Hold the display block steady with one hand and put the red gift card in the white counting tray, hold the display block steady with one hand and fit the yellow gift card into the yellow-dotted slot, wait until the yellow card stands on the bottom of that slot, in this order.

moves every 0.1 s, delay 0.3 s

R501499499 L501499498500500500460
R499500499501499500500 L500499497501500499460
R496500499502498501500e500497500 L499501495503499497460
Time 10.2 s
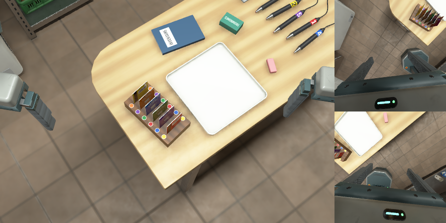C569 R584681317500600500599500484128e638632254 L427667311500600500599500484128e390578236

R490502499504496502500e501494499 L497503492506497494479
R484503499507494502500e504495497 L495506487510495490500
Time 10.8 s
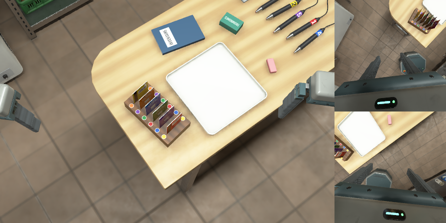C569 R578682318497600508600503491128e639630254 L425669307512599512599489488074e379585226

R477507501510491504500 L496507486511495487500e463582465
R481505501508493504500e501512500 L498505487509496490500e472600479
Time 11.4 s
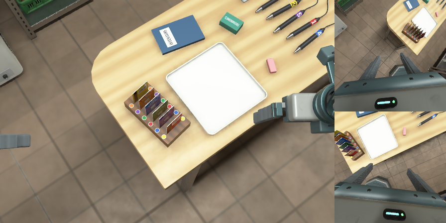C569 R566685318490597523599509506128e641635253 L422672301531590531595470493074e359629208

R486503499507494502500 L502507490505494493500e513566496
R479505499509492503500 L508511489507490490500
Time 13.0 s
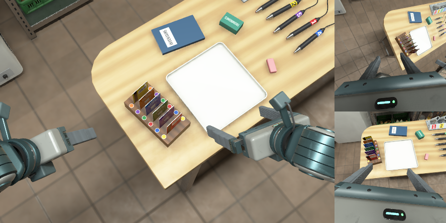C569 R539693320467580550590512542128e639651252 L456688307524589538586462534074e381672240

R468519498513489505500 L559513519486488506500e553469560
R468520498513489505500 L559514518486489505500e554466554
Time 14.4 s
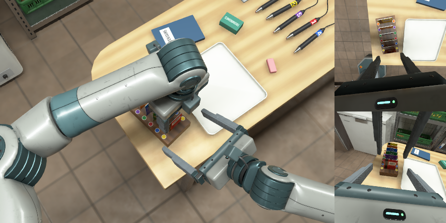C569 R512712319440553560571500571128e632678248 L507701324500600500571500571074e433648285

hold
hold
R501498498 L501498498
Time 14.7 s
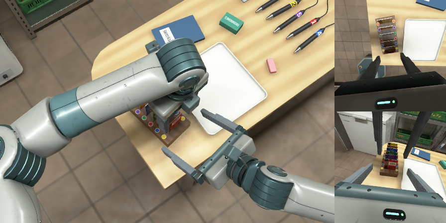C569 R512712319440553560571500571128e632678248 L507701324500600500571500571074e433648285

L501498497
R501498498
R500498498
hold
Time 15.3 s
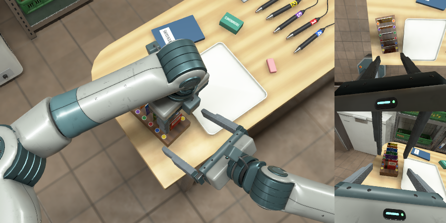C569 R512711319440553560571500571128e632678248 L507701324500600500571500571074e433648285

R494509506 L497506503
R489519511500500500496 L496514504
R485527514 L496521503
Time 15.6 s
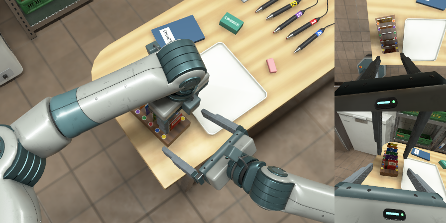C569 R512711319440553560571500571123e632678248 L507701324500600500571500571074e433648285

R485531515500500500496 L498525501
R486531513 L499526500500500501500
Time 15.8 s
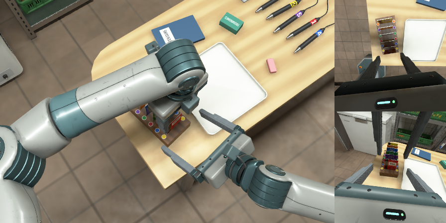C569 R510714321440553560571500571119e630679248 L507702325500600500571500571074e433649285

R490526510501500500496 L500521499
R492520507 L501516499
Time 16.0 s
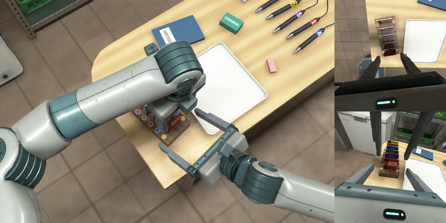C569 R508720324440553560570500571115e626682249 L506707326500600500571500571074e432651284

R496512504500501500496 L500508499
hold
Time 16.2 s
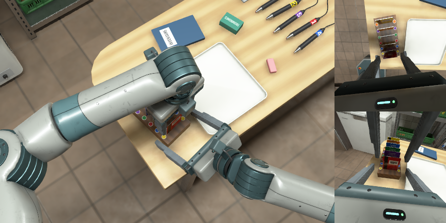C569 R505726326440553560570500571111e623684249 L506712326499600500571501571074e433654284

R499500499500500500496
hold
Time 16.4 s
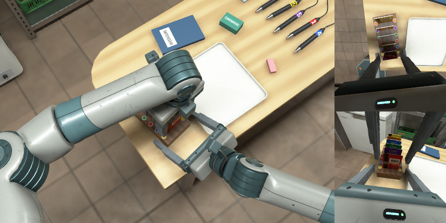C569 R504728327440553560571500571107e621686249 L506714326499600500571501571074e433655284

R501499499500500500496
R501499499
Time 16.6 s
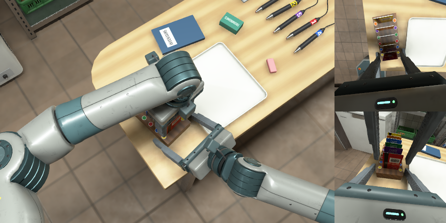C569 R504728327440553560571500571103e621686249 L506714326499600500571500571074e433655284

R501499499500500500496
hold
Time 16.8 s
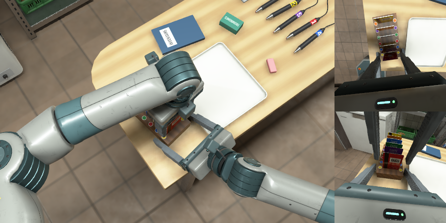C569 R504728327440553560570500571099e621686249 L506714326499600500571500571074e433655284

R500499499500500500496
hold
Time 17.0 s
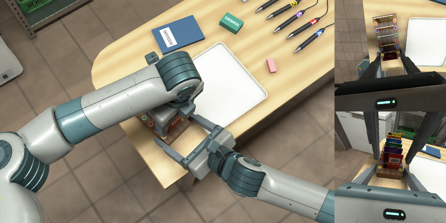C569 R504728327440553560571500571095e621686249 L506714326499600500571500571074e433655284

R500499499500500500496
hold
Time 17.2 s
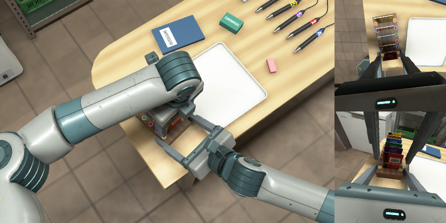C569 R504728327440553560571500571091e621686249 L506714326499600500571500571074e433655284

R501499499501500500496
hold
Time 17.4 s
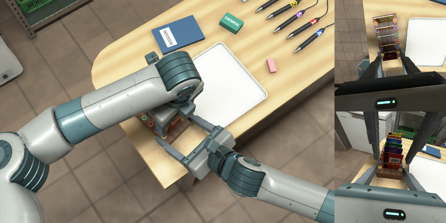C569 R504728327440553560571500571088e621686249 L506714326499600500571500571074e433655284

hold
hold
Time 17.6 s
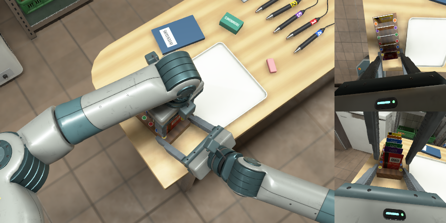C569 R504728327440553560571500571088e621686249 L506714326499600500571500571074e433655284

L501499499500500500496
hold
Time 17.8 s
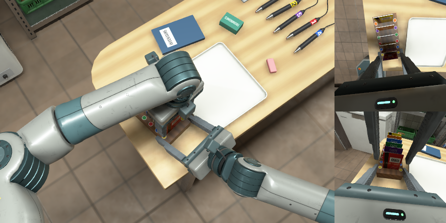C569 R504728327440553560570500571088e621686249 L506714326499600500571500571074e433655284

hold
L500499498500500500496
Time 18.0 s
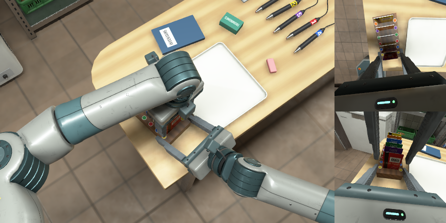C569 R504728327440553560570500571088e621686249 L506714326499600500571500571074e433655284

hold
L500499499500500500496
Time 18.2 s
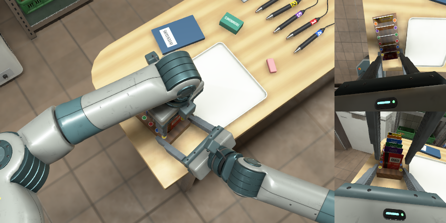C569 R504728327440553560570500571088e621686249 L506714326499600500571500571066e433655284

hold
L501499499500500500496
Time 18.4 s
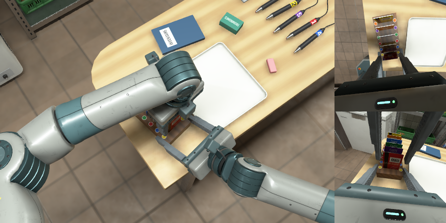C569 R504728327440553560570500571088e621686249 L506714326499600500571500571062e433655284

hold
L501499498500500500496
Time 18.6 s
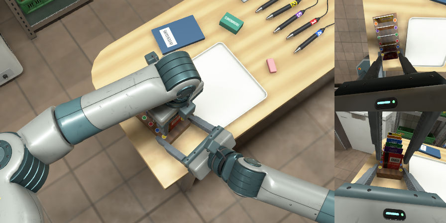C569 R504728327440553560570500571088e621686249 L506714326500600500571501571062e433655284

hold
L500499499500500500496
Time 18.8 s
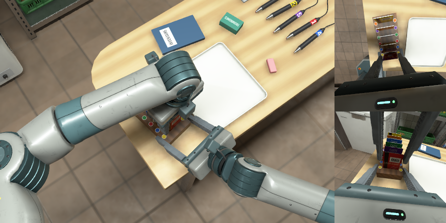C569 R504728327440553560570500571088e621686249 L506714326500600500571501571054e433655284

hold
L500499499500500500496
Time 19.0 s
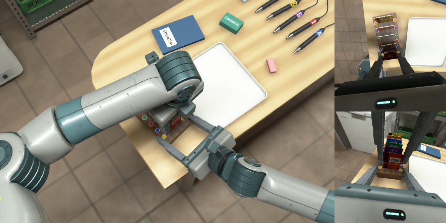C569 R504728327440553560570500571088e621686249 L506714326500600500571501571054e433655284

L500496499
L500492499
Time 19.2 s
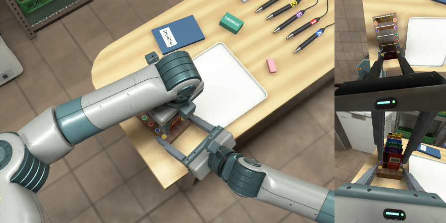C569 R504728327440553560570500571088e621686249 L506714326500600500571501571054e433655284

L500486499
L501482499
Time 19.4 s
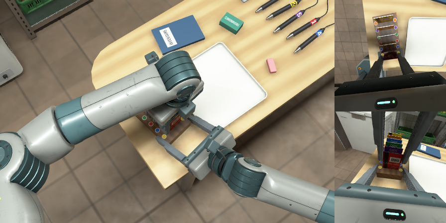C569 R504728327440553560570500571088e621686249 L506713326500600499571501571053e433655284

L501476499
L501469499e503481504
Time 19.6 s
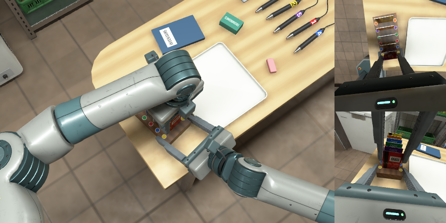C569 R504728327440553560570500571088e621686249 L506712326500600499571501571054e433654284

L501460499
L500453499e502464505
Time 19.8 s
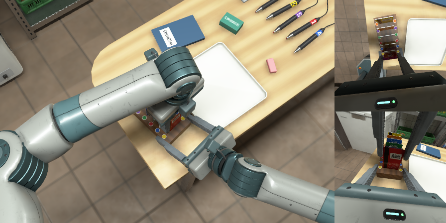C569 R504728327440553560570500571088e621686249 L506708326500600500571500571053e433653284

L501455499e502463504
L500463499
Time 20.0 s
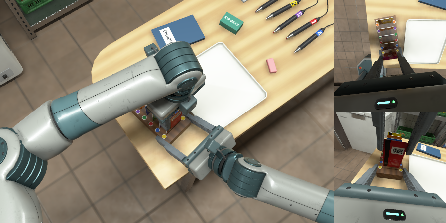C569 R504728327440553560570500571088e621686249 L506700326500600500571500571053e433649285

L500476499
hold
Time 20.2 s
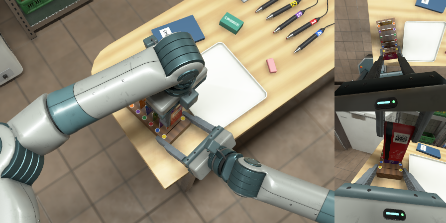C569 R504728327440553560570500571088e621686249 L506694326500600500571500571053e433642285

hold
R500499499
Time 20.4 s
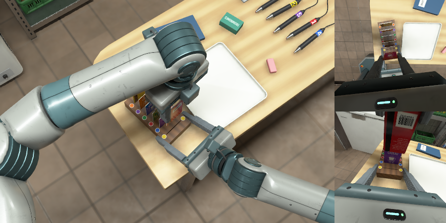C569 R504728327440553560571500571088e621686249 L506689326500600500571500571053e433638286

hold
hold
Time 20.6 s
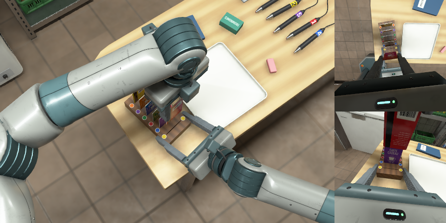C569 R504728327440553560571500571088e621686249 L506689326500600499571501571053e433638286

L504499502499498498507
L509499506498495496500
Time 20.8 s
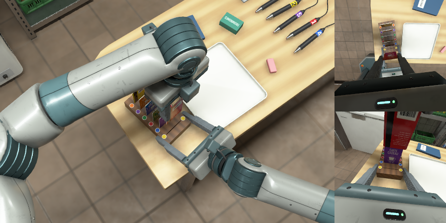C569 R504728327440553560571500571088e621686249 L506689326500600499571501571053e433638286

L517499514496491492500
L524499520495487489500
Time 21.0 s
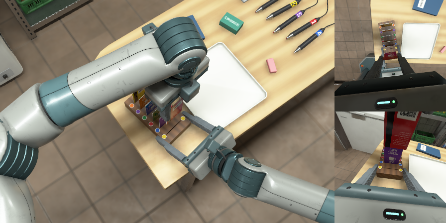C569 R504728327440553560571500571088e621686249 L506689326501600499570500571054e433638286

L529501525494485487500
L532504528494484485500
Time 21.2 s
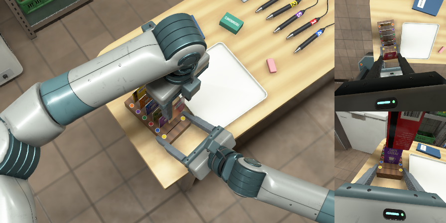C569 R504728327440553560571500571088e621686249 L508689328504600497567500574054e435638286

L532509530493484485500
L533515531493483485500
